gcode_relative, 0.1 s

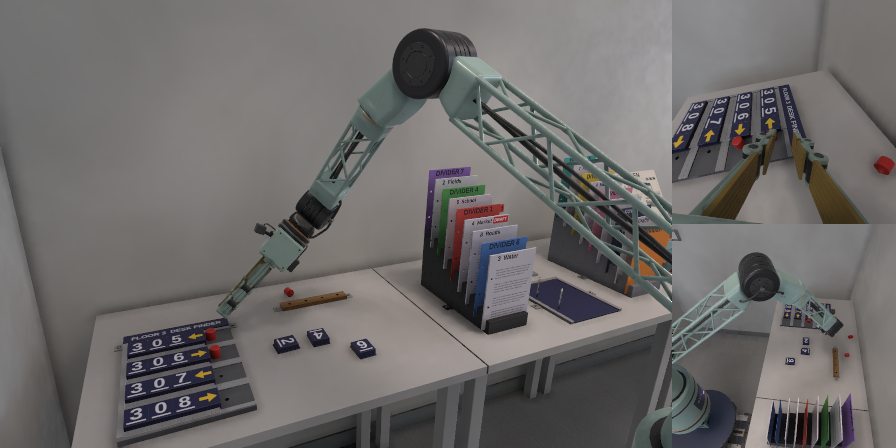R 961 340 80, 21 69 -70, 84 -49 -22, 33. Base. Camera -17 749 639, 75 -58 -31, -61 -79 0

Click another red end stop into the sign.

G91 G1 X11.0 Y-7.4 Z0.0 A-2.6 B1.4 C-2.5 S32.5
